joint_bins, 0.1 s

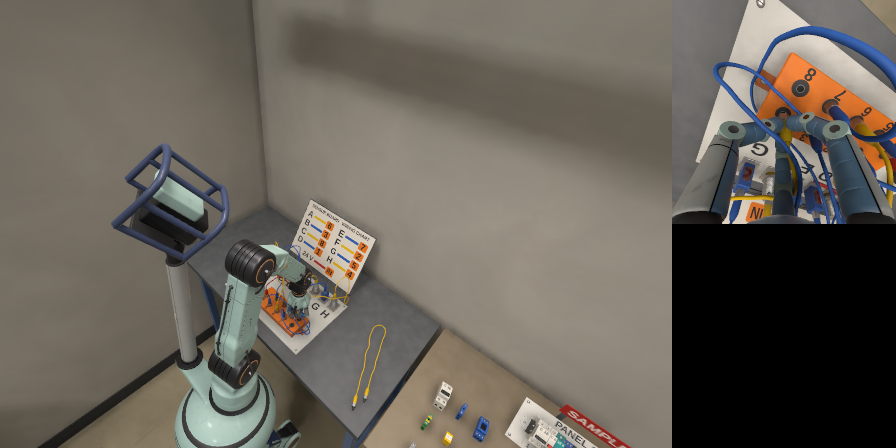R joints -12 3 134 -3 34 -77, 301 65 62, 0 0 -100, -2 100 0, 7, tips 0 -9 144, 10 5 143, -12 5 145. Torso joints 262. Base. Camera -209 -497 1191, 60 48 -64, 67 -74 7

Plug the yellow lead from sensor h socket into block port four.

129 127 130 130 126 125 53 128 128 128 128 128 128 128 128 128 128 128 128 128
